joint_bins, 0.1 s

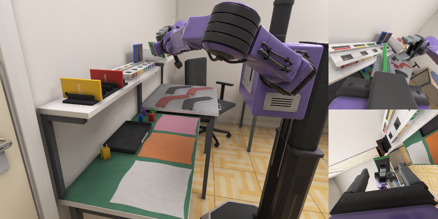R joints 129 72 66 108 142 51 33, 522 -161 1211, 33 89 -32, -26 -24 -93, 84. L joints 121 46 70 120 -145 -14 104, 525 -39 1190, 54 -82 -17, -76 -57 33, 13. Torso joints 736. Base. Camera 310 873 1254, 18 -92 -35, -98 -19 2

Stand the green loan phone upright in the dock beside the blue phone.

128 128 128 128 128 127 128 227 125 129 131 128 136 127 119 0 128 128 128 128
